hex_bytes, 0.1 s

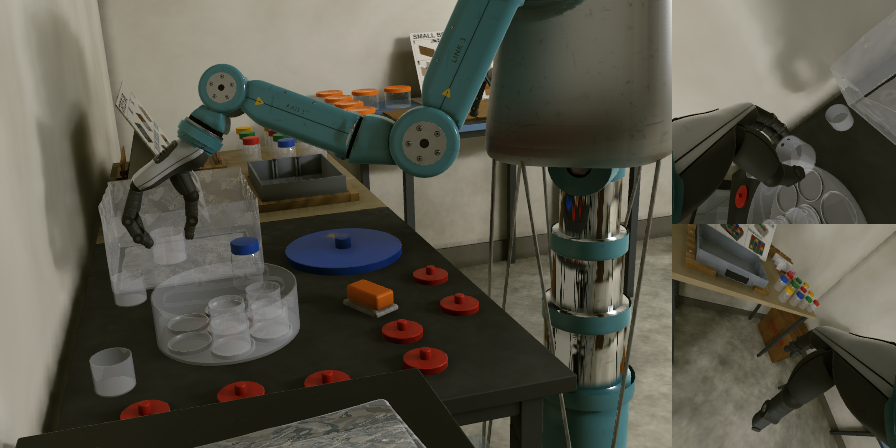R 362 320 1789, 0 100 0, -83 0 56, 96, tips 15 -12 123, 21 106 124, 4 106 125. L -265 329 1026, -1 100 0, 94 1 33, 43, tips 15 -16 124, 24 -74 125, 6 -73 125. Base. Camera 1262, -2 31 95, 100 6 0

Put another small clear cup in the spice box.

8008008008008008000008008008008008008008008008007C98DC8117F67FB80DB40800800800800800800800800800800800800
